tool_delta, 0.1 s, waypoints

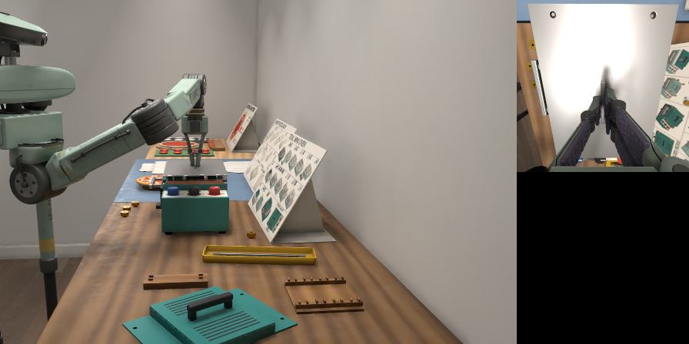R -200 291 1597, 1 100 0, 99 -1 14, 6. Base. Camera 473, 0 20 98, 100 -2 0

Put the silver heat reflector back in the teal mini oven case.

R500500508501501500495 B500500500
